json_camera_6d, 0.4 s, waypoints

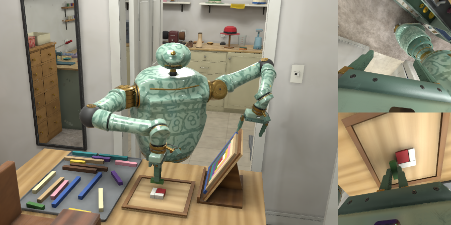R -47 264 1470, -3 94 34, -23 33 -92, 16. L 409 101 1832, -23 85 48, -97 -17 -16, 110. Base. Camera 806, 2 -94 -33
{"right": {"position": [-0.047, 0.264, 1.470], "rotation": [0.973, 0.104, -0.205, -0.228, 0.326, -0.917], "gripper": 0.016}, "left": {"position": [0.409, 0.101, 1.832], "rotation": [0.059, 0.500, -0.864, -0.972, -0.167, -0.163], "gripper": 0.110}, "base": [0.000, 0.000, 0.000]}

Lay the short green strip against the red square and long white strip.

{"right": {"position": [-0.036, 0.275, 1.468], "rotation": [0.980, 0.087, -0.178, -0.197, 0.330, -0.923], "gripper": 0.009}, "left": {"position": [0.409, 0.100, 1.832], "rotation": [0.059, 0.500, -0.864, -0.972, -0.168, -0.164], "gripper": 0.110}, "base": [0.000, 0.000, 0.000]}
